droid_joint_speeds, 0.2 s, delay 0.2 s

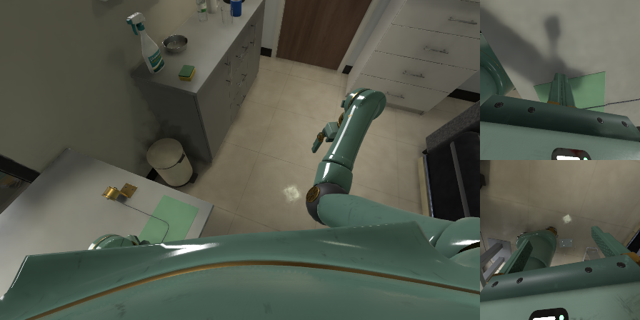R joints 30 -9 35 88 109 132 96, 439 -364 161, 0 0 -100, 0 -100 0, 110. L joints -34 -2 10 118 35 -98 148, 145 288 40, -1 0 -100, 79 61 -1, 0. Torso joints 457. Base. Camera 97 -6 727, 49 -4 -87, -8 -100 0

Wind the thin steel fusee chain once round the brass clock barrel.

[0.00, 0.00, 0.00, 0.00, 0.00, 0.00, 0.00, 0.00, 0.09, 0.10, 0.01, -0.06, 0.10, -0.06, -0.11, 1.00, 0.000, 0.000, 0.000, 0.00]
